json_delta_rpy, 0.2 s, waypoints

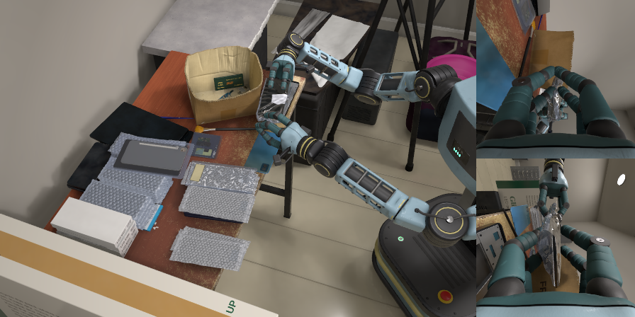R 473 -432 95, 62 79 7, -4 -5 100, 13, tips 19 -14 131, 19 15 130, -19 14 131, -19 -13 130. L 564 -327 93, 38 -92 -7, 9 -4 99, 0, tips 19 4 132, 19 -7 133, -19 -6 133, -19 11 133. Camera 990 575 1127, -23 -61 -76, -91 41 -5

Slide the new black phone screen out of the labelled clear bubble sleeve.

{"right": {"position": {"x": -2.4, "y": -2.4, "z": 1.6}, "rotation": {"roll": -2.0, "pitch": 1.4, "yaw": 0.0}, "grip": 0.30, "thumb": {"thumb_x": 0.3, "thumb_y": -11.0, "thumb_z": 0.1}, "index": {"index_x": 0.0, "index_y": 10.0, "index_z": 0.9}, "middle": {"middle_x": 0.0, "middle_y": 10.0, "middle_z": 1.0}, "ring": {"ring_x": 0.0, "ring_y": -11.9, "ring_z": 1.2}}, "left": {"position": {"x": -1.1, "y": -1.9, "z": -1.1}, "rotation": {"roll": 0.6, "pitch": 0.1, "yaw": 0.0}, "thumb": {"thumb_x": 0.0, "thumb_y": -13.7, "thumb_z": -7.1}, "index": {"index_x": 0.0, "index_y": 21.5, "index_z": -11.6}, "middle": {"middle_x": 0.0, "middle_y": 20.8, "middle_z": -11.2}, "ring": {"ring_x": 0.0, "ring_y": -22.1, "ring_z": -11.0}}}
